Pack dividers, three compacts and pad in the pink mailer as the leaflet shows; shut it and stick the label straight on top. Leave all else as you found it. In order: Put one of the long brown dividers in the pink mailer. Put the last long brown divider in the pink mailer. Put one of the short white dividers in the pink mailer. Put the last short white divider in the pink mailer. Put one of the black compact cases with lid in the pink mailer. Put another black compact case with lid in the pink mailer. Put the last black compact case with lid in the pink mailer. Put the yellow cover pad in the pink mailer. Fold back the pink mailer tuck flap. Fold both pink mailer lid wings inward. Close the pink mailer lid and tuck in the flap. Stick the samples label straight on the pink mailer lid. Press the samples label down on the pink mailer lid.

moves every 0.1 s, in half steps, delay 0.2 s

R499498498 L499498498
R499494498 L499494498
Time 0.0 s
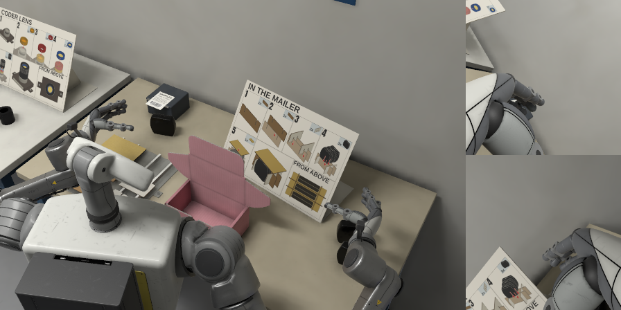C543 R576763484456512589589514543104t509490633i525612635m507613635r489613631e536804370 L416755566595505532532496406104t509510633i525388635m507387635r489387631e305788492

R499484498e500486500 L499484498e500486500
R498470497e498472501 L498470497e501472497
R498456497e500458500 L498458497e500460500
R498448497e506452498 L498448497e499452506
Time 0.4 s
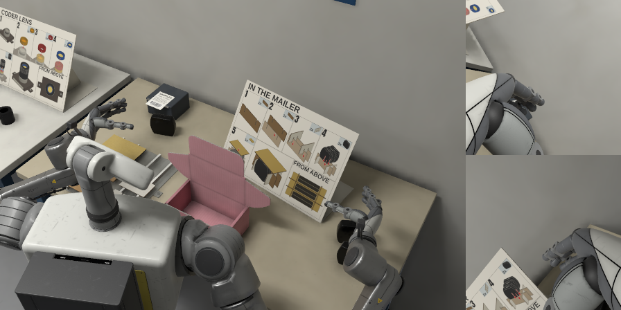C543 R576761484456512589589515543104t509490633i525612635m507613635r489613631e536803370 L416753567595505532532496405104t509510633i525388635m507387635r489387631e305787493

R499446498e507452500 L499446498e499450506
R499450498e504454500 L499450498e500452504
R497456499e500458500 L499458498e500458500
R497458499e498460501 L499458498e502460499
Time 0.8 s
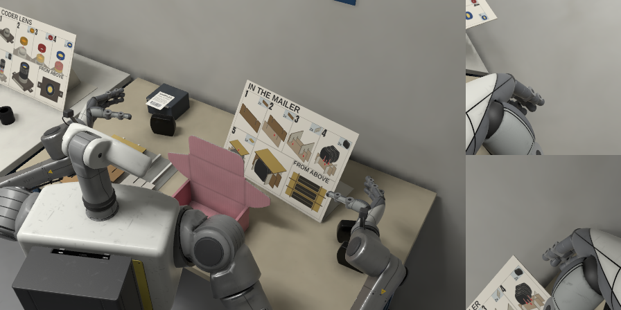C543 R576750484456512589589515543104t509490633i525612635m507613635r489613631e537794370 L416742566595505532532496405104t509510633i525388635m507387635r489387631e305778493

R499454498e501458502 L499454498e502458499
R499456498e500456500 L499454498e500458500
R499456498e500456500 L498456497e500456500
R498454497e500456500 L496456498e500456500
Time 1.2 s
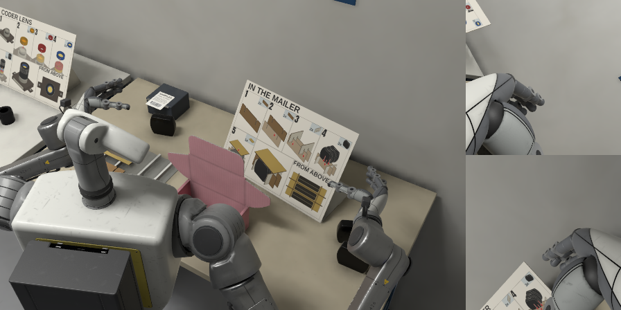C543 R576741484455512589589515543104t509490633i525612635m507613635r489613631e537785370 L416733566595505532532496405104t509510633i525388635m507387635r489387631e305769493

R498454497e500458500 L497456499e500458500
R499458498e498460501 L499458498e502460499
R499466498e492464503 L499466498e501464494
R499480498e491476501 L498480497e500476493
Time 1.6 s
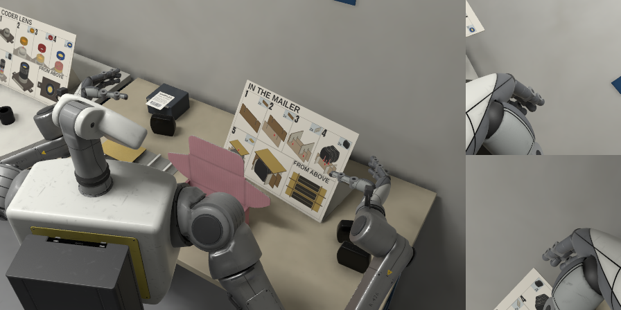C543 R576732484456512589589515543104t509490633i525612635m507613635r489613631e537776370 L416724567595505532532496405104t509510633i525388635m507387635r489387631e305760493

L498492497
hold
R499496498
hold
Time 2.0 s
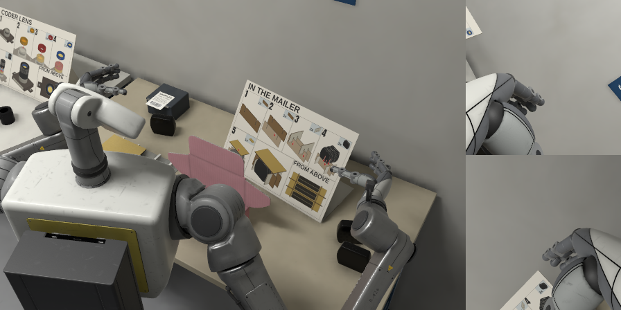C543 R576729484455512589589515543104t509490633i525612635m507613635r489613631e536771370 L416721566595505532533496406104t509510633i525388635m507387635r489387631e305754492

hold
B498501497
B493506486
B484513471
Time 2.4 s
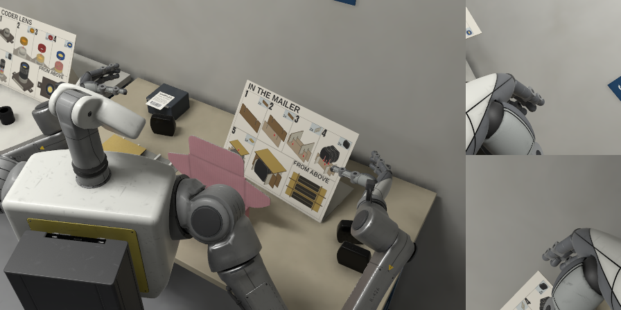C543 R576729484456512589589515543104t509490633i525612635m507613635r489613631e536770370 L416721566595505532532496405104t509510633i525388635m507387635r489387631e305754492

B476519455
B469525442
B464530433
B462532429
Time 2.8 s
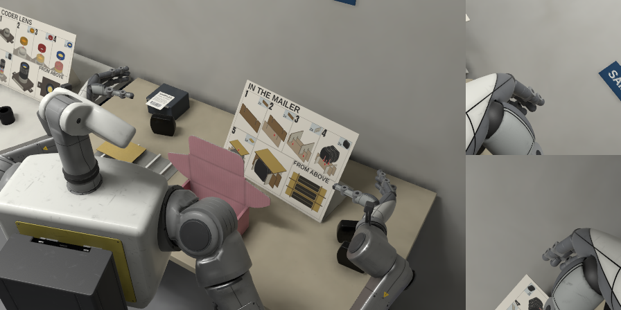C543 R575729463464512593593515534104t509490633i525612635m507613635r489613631e526770357 L424721561597505523523496403104t509510633i525388635m507387635r489387631e306754496

B463531429
B465529433
B470525442
B476520455
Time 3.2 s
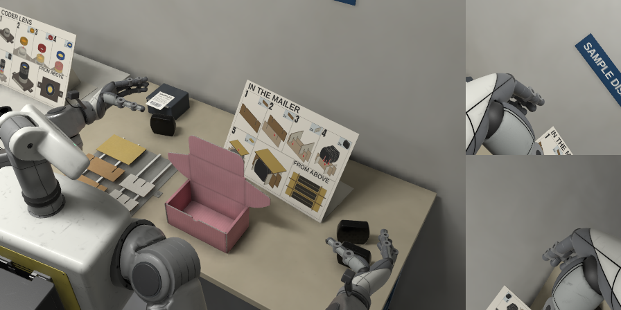C543 R565729420484512598598515514104t509490633i525612635m507613635r489613631e498770326 L437721546600505503503496400104t509510633i525388635m507387635r489387631e309754507

B484513470
B493506486
hold
hold
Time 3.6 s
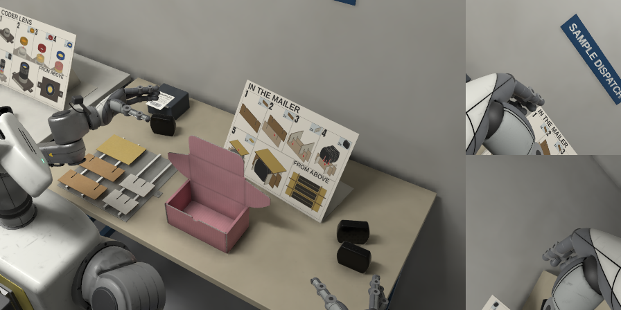C543 R555728396495512599599514503104t509490633i525612635m507613635r489613631e474770309 L443720536600504491491496400104t509510633i525388635m507387635r489387631e312754513

hold
hold
hold
hold
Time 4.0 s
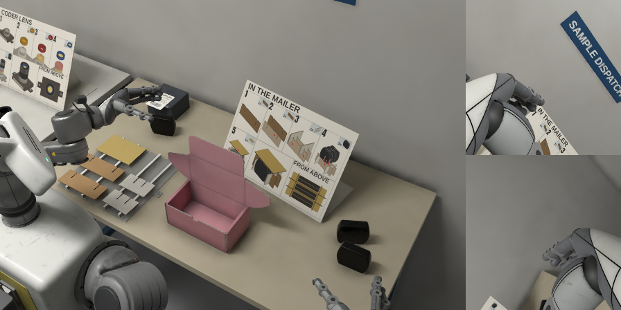C543 R557729397495512599599515503104t509490633i525612635m507613635r489613631e474770308 L444721537599505491491496400104t509510633i525388635m506387635r489387631e312754514

hold
hold
hold
hold
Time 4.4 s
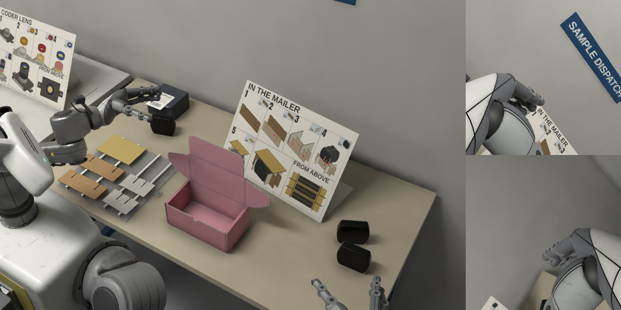C543 R556729397495512599599515503104t509490633i525612635m507613635r489613631e474770308 L444721537599505491491496400104t509510633i525388635m507387635r489387631e312754514

E508496
E532484
E561470
E583459
E584459
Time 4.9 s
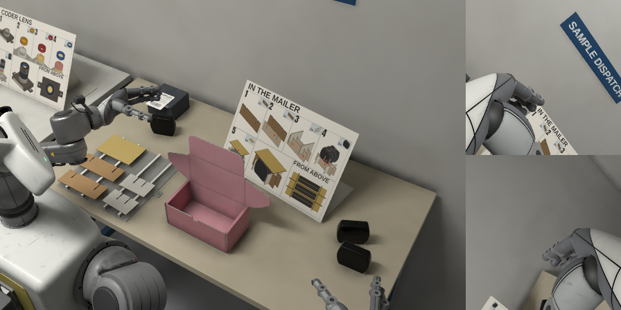C543 R556729397495512599599515503104t509490633i525612635m507613635r489613631e474770308 L444721537599505491491496400104t509510633i525388635m507387635r489387631e312754514

E563469
hold
hold
hold
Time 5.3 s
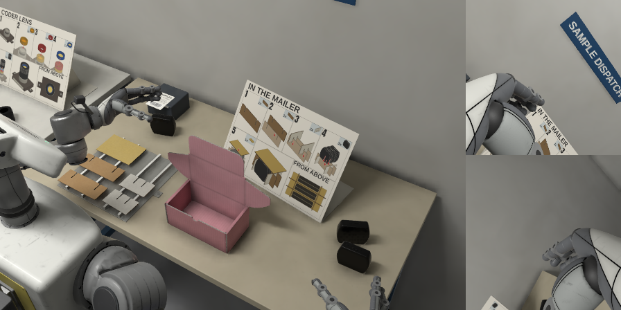C543 R556729397495512599599515503104t509490633i525612635m507613635r489613631e474770308 L444721537599505491491496400104t509510633i525388635m507387635r489387631e312754514

hold
hold
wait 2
L497500499501500502500
L499502503504500507500e499492506
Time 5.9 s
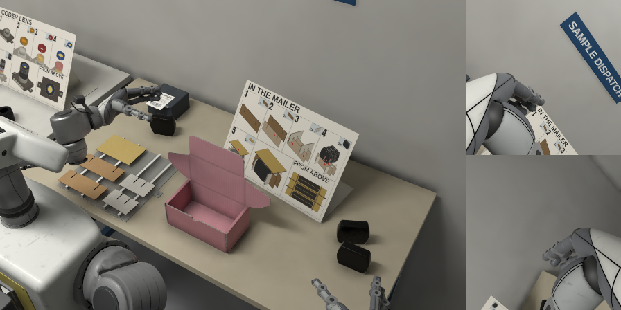C543 R556729397495512599599515503104t509490633i525612635m507613635r489613631e474770308 L444721537599505491491496400104t509510633i525388635m507387635r489387631e312754514

L501506509510502515500e498482511
L501514516513504525500e495468518
L498520523520506535500e493454523
L494522528525508543500e491442527
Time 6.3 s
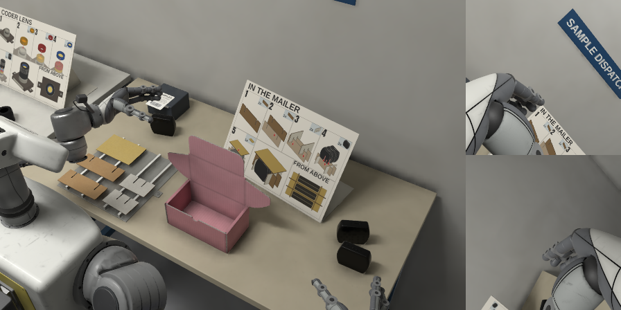C543 R556729397495512599599515503104t509490633i525612635m507613635r489613631e474770308 L444722538599513490490500400104t509510633i525388635m507387635r489387631e312753515

L489524531528510551500e489430531
L481526533531514556500e488420529
L470526535534518561500e486412526
L459522536535522566500e481406522
